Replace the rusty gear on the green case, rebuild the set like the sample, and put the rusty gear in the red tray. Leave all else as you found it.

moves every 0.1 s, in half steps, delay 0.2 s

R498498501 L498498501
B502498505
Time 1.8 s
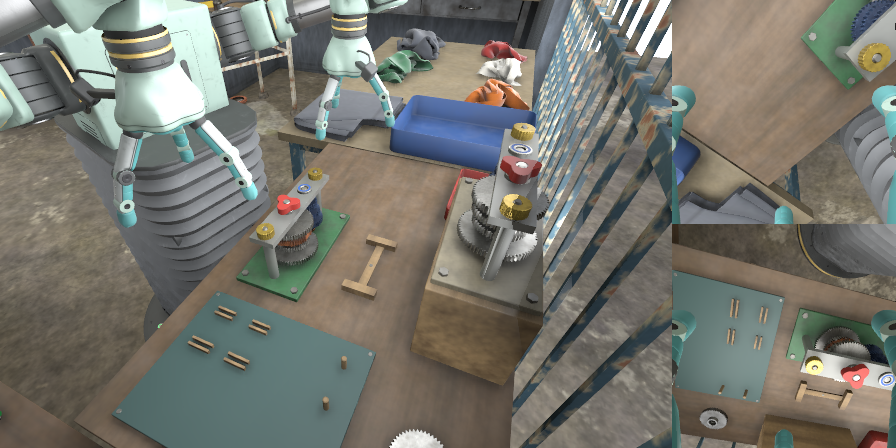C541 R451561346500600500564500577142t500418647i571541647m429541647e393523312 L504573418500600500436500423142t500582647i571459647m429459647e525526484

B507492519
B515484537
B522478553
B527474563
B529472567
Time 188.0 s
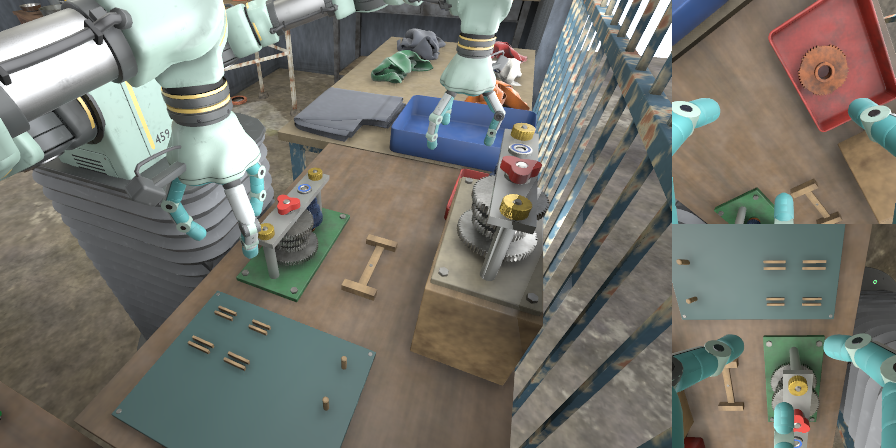C541 R466570334500600500441500581071t500456646i538522646m462522646e421523282 L558580415500600500590500457111t500564646i555468647m445468647e516523472

hold
hold
hold
hold
hold
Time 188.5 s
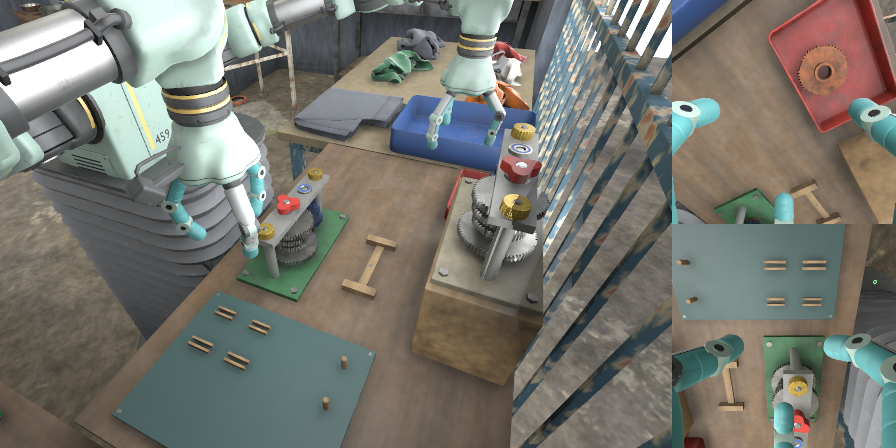C541 R466570334500600500441500581071t500456646i538522646m462522646e421523282 L558580414500600500590500456111t500564646i555468647m445468647e516523472

hold
hold
hold
hold
hold
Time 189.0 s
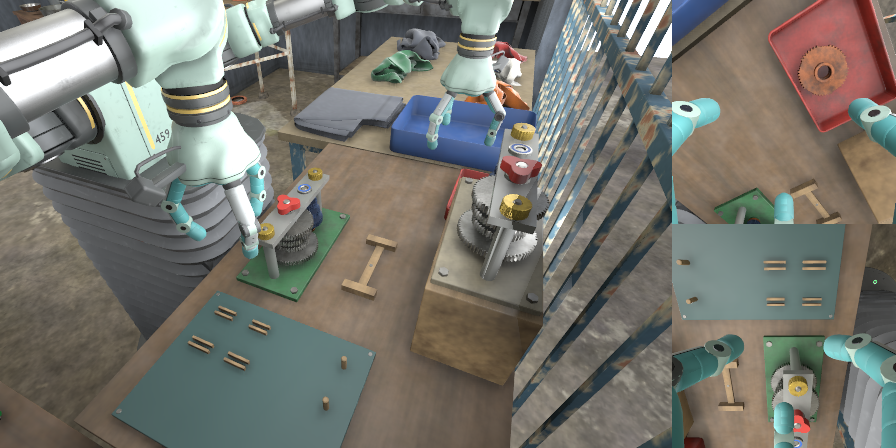C541 R466570334500600500441500581071t500456646i538522646m462522646e421523282 L558580414500600500590500456111t500564646i555468647m445468647e516523472

done
